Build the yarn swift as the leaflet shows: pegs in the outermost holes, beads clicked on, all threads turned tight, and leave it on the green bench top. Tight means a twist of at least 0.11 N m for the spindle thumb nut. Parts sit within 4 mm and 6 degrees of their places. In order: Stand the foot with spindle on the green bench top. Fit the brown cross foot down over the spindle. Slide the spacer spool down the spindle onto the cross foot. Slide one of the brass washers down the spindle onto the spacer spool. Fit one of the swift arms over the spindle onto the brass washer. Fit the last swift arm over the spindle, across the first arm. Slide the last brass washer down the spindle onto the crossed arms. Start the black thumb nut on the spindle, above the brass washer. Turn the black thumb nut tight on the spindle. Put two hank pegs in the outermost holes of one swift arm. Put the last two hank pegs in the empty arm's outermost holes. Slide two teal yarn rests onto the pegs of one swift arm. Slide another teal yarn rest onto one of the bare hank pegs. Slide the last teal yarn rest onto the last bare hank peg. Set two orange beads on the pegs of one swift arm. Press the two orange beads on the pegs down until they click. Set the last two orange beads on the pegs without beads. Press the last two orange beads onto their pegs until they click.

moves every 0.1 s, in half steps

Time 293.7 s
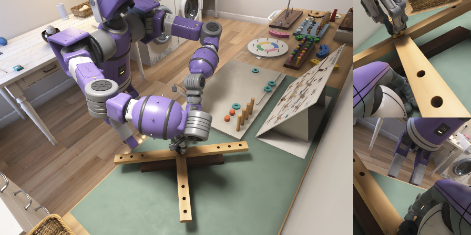C544 R489660372499600500460500592025t515528624i524567625m506567624r490541559e436601374 L496683408483598499495500600020t515471624i523436625m506435625r490460566e530618501

R500506500500610498500t504529489i498483495m500486495
R500506500500614498500t503528490m500487495r500501498
R500506500500612498500t503527490i498484495r500501498e387492467
R500506498502614499500t502526491i497485496m500488496
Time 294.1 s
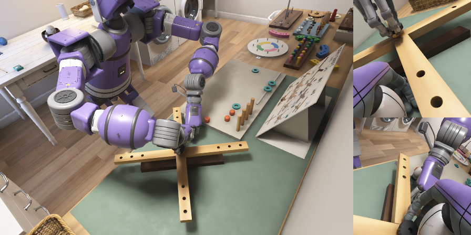C544 R489660372500600500531500595025t515528624i525567625m506567624r490542557e413600365 L496683408483598499495500600020t515471624i523436625m506435625r490460566e530618501

R500506498502614499500t502525491i497486496m500489496r500501499e398476488
R500506500500604498500e423460496
R500506500500582498500t502524492r500501500
R500506498500568498500t502526491 Li501499501
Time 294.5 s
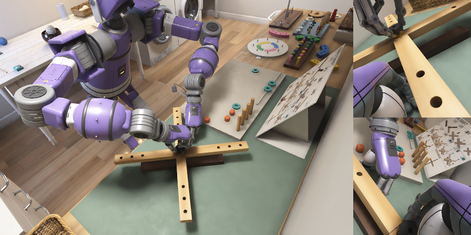C544 R488660372500600500589500545025t515527624i525567625m506567624r490543556e397593364 L496683408483598499495500600020t515471624i523436625m506435625r490460566e530618501

R500506498500566500500
R500506500500564500500
R502506500500560500500t502527490i497485495m499488496e492498500
R502506500500560500500e495530495
